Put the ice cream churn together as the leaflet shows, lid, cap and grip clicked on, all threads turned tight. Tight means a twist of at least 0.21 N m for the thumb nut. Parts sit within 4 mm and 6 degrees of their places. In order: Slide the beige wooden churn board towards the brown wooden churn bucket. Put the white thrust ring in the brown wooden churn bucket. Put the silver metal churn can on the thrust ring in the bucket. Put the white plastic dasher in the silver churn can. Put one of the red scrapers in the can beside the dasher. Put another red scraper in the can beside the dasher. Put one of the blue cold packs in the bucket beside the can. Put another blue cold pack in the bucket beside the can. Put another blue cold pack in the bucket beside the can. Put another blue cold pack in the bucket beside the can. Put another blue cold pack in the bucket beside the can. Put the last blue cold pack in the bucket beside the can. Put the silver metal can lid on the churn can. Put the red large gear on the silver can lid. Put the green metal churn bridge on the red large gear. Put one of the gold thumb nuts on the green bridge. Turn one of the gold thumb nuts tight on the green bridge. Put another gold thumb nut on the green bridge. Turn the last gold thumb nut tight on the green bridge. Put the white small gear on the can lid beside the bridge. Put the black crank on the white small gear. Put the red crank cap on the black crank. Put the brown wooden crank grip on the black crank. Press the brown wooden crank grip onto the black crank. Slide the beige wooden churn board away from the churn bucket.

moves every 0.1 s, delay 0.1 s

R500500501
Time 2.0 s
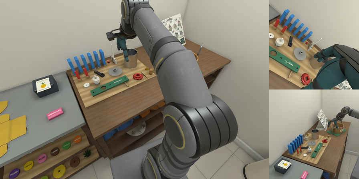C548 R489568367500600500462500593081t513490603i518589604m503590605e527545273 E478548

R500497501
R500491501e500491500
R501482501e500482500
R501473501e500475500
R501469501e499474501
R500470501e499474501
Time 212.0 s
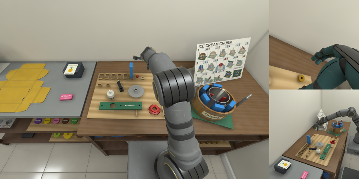C552 R525627403501598518542484589066t513500605i520578606m506578605e525557298 E500552

R443500521498477497500
R444500521498477497500
R447502520498478497500
R462507515499484498500
R479512509500491499500
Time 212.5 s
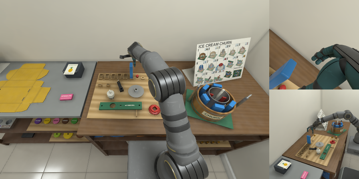C552 R503627411501599515512485598066t513500605i520578606m506578605e524566307 E500552

R494511503
hold
hold
R501500500
hold
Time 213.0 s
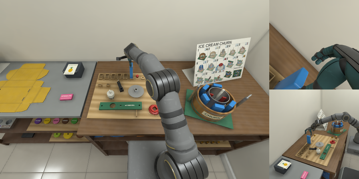C552 R495631414501599514501486599066t513500605i520578606m506578605e523569310 E500552

R501501500
R502506500
R502513501500499501500
R502518501
R502518501
R502517500
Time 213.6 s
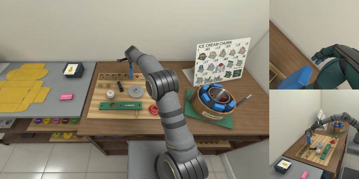C552 R495635415500599514500486599066t513500605i520578606m506578605e523570311 E500552

R501514500
R501510500
hold
hold
hold
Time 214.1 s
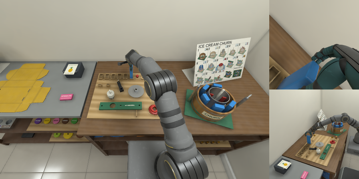C552 R495640415500599514500486599066t513500605i520578606m506578605e522572312 E500552

Rt500502500i500499500m500497500
Rt500508500i500493500m500492500
Rt500512500i500489500m500488500
Rt500511500i500490500m500488500
Rt500509500m500495500
Rt500498500i500499500m499500500
Rt500507499i500497499m499496498
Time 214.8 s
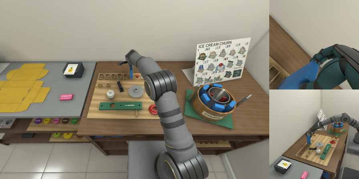C552 R495640415500599514500486599046t513510605i520568606m506568606e522572312 E500552

Rt501515498i500493499m499491498
R501499500t502523496i499490499m500489497
R501494500
R501488500t501523495i499489498m500488497
R501482500
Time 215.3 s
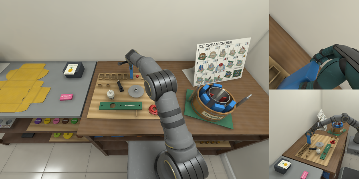C552 R495640415500599514500486599043t513511604i520567605m505567605e522572312 E500552

R501481500
R501480500t501523496
R501482500
R501487500
hold
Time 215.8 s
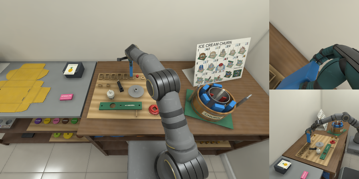C552 R495632415500599514500486599043t513511604i520566605m505566605e524570310 E500552

hold
hold
R508491496
R517482493
R529470487499499500500
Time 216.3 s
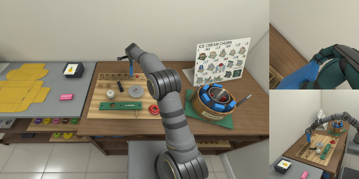C552 R496630414500599514500486599043t512511605i520566605m505566605e524569310 E500552

R538462484
R543457481499498500500
R545455481
R545455481500498500500
R544455481
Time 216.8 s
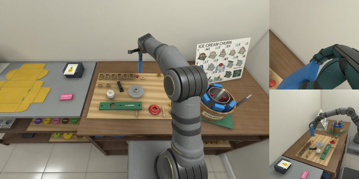C552 R513614407500599514498486599043t512511605i520566605m505566605e534558301 E500552

R544455481499498500500
R545455481499498500500
R546457481499498500500
R547460480499498500500
R551468478499498500500
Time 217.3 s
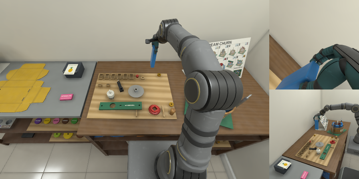C552 R530596400499599514496486599043t512511605i520566605m505566605e543550290 E500552

R555477476500498500500
R558488475500498500500
R559495474499498500500
R560498475499498500500
R560499475499498500500
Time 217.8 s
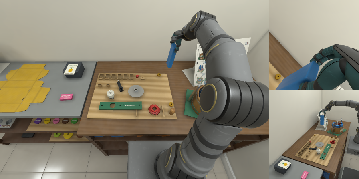C552 R556587388499599513492487599043t512511605i520566605m505566605e547547280 E500552

R560500474499497500500
R560500474
R560499474500497500500
R560499475
R560500474500498500500
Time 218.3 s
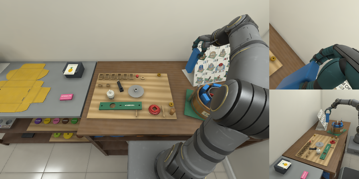C552 R582587377498599513488487598043t512511605i520566605m505566605e551546277 E500552

R560500474499498500500e523506502
R560500474499498500500
R560500474499498500500
R559500475499497500500
R559500475
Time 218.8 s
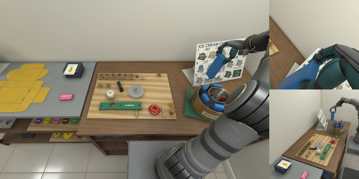C552 R608587366498599512485488598043t512511605i520566605m505566605e561549278 E500552

R559500475500498500500
R559501474500498499500
R556509475
R550520478500498500500
R534538485
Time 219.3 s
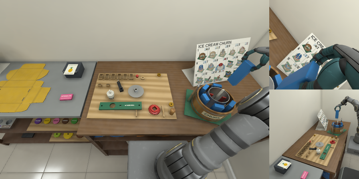C552 R633589355498599511482488598043t512511605i520566605m505566605e576558281 E500552

R518550493500499500500
R505549498
R500538500
R500521500
R500509500
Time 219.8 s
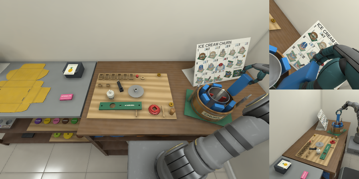C552 R640607352497599512480488597043t512511605i520566605m505566605e582562281 E500552

hold
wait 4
R499499501
hold
hold
R499502502
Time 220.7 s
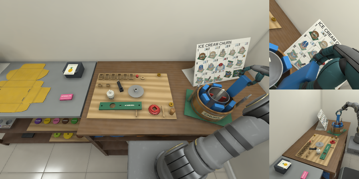C552 R640608352498599511481488597043t512511605i520566605m505566605e582562281 E500552

R499506503500499500500
R500514503
R500522502
R500528501
R500530500
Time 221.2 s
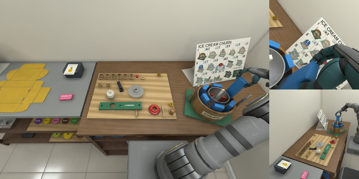C552 R640613353497599511480488597043t512511605i520566605m505566605e583563281 E500552

R500531500
R500530500
R499526500
R499519500
R499511500
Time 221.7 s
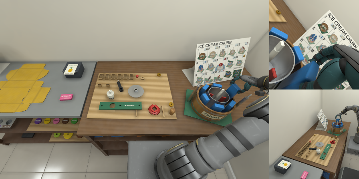C552 R640627353497599511480488597043t512511605i520566605m505566605e585565281 E500552

hold
R500501500
hold
hold
hold
R500501500499500499500
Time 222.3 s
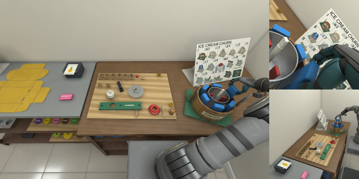C552 R640629352497599511480488597043t512511605i520566605m505566605e586566282 E500552

R501503500
R501505500
R501505501
R500505501
R499505501
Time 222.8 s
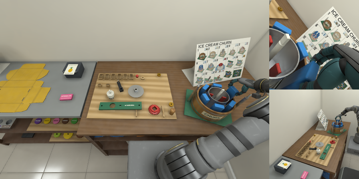C552 R640631352498599511480489597043t512511605i520566605m505566605e586566282 E500552

R499506500
R500507500
R500507500
R500507500
R500506500
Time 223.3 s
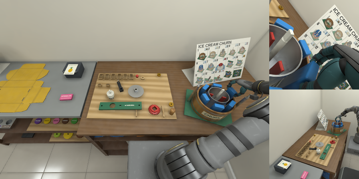C552 R640634352498599511480489597043t512511605i520566605m505566605e587567282 E500552

R500506500
R500506500
R499506500
R499506500
R500507500
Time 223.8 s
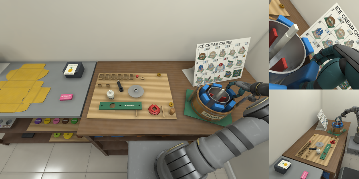C552 R640637352498599511480489597043t512511605i520566605m505566605e587568282 E500552

R500507500
R500506501
R499504501
hold
hold
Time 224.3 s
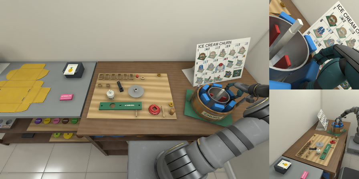C552 R640639352498599511480489597043t512511605i520566605m505566605e588569282 E500552

hold
Rt501518497i499492500m500492499
R500501500t500506500i500497500m500497500
Rt500499500i500501500m500501500
Rt500499500
Rt500499500i500502500m500502500
Rt500498500i500502500m500502500
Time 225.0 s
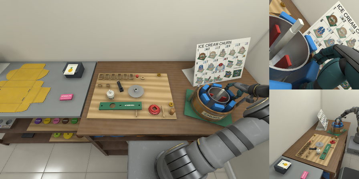C552 R640640352498599511480489597047t512509605i520568605m505568605e588569282 E500552

Rt500494500i500506500m500506500
Rt500493500i500507500m500507500
Rt500496500
hold
R500498501
R500491501
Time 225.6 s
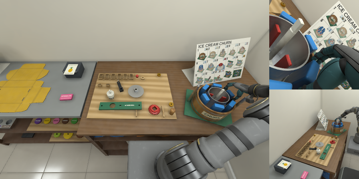C552 R640640352498599511480489597060t512503605i520575605m506575605e588569282 E500552

R498482502
R491471506500503500500
R480464512500507500500
R466465521499512500500
R455470529499516501500
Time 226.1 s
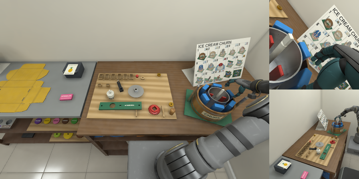C552 R638631354499599511483489598060t512503605i520575605m506575605e584564282 E500552

R448474533499519501500
R446475534499519501500
R445477533498519501500
R443479532498519501500
R441484528499519501500
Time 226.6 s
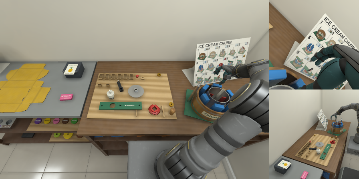C552 R617620367500600509509491599060t512503605i520575605m506575605e566552282 E500552

R438489523499519501500
R436494519499518501500
R434497516499518501500
R434499515499518501500
R433500515499518501500
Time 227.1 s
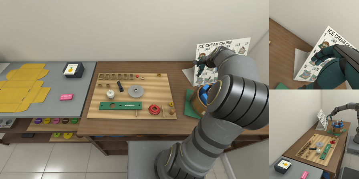C552 R590615377501600507536493593060t512503605i520575605m506575605e550547281 E500552

R434500515499517501500t500501500
R434500515499517501500
R435500514499518501500
R435503513499518501500
R436511509499518501500
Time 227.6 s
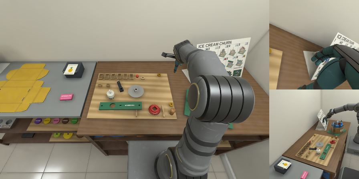C552 R564615382501600505557495582060t512503605i520575605m506575605e540547283 E500552

R438521505499517501500
R442531500499517501500
R446538496499516501500
R449542493499515501500
R450544492499515501500
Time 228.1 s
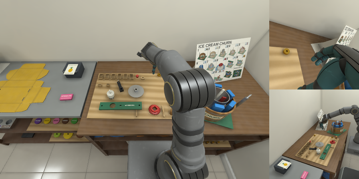C552 R534625385501600503578498563060t512503605i520575605m506575605e530552292 E500552

R451544492499515501500
R451544492499515501500
R451544492499514501500
R454543492499513501500
R467537494499509500500
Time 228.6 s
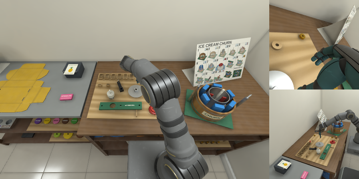C552 R514642381500600501589499546060t512503605i520575605m506575605e517563301 E500552

R483528497499505500500
R496516499
hold
R501501500
hold
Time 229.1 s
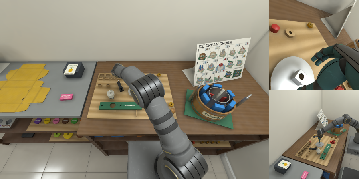C552 R504655379501600500593500536060t512503605i520575605m506575605e511571305 E500552

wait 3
R502499500
hold
hold
R502500500
hold
hold
R501505500t500502500i500497500m500497500
R501510500500499501500t500507500i500495500m500495500
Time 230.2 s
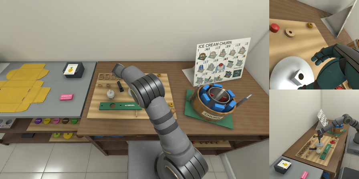C552 R504655379500600500593500536060t512503605i520575605m506575605e511571305 E500552

R501515500t500509500i500495500m500495500
R501517500t500504500i500495500m500495500
R501519500t500503500i500495500m500495500
R500518500t500501500i500499500m500499500
R501513500t501508499i500496500m500497499
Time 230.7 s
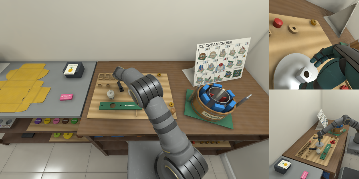C552 R504661379500600500593500537046t512510605i520568605m505569605e510574307 E500552

Rt500502500i500498500m500498500
Rt501507499i500495499m500495499
Rt500498500i500499500m500499500
hold
Rt500501501i500499501m500498501
Rt500508500i500492500m500492500
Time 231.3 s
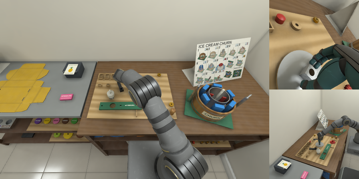C552 R504665379500600500593500537037t513515604i520564605m505565605e510575307 E500552

Rt500512500i500488500m500489500
Rt500507500i500493500m500493500
Rt500506498i500497499m500498499
Rt501512496i499496498m500496498
Rt502520493i499492497m499492497
Ri499491498m499492497
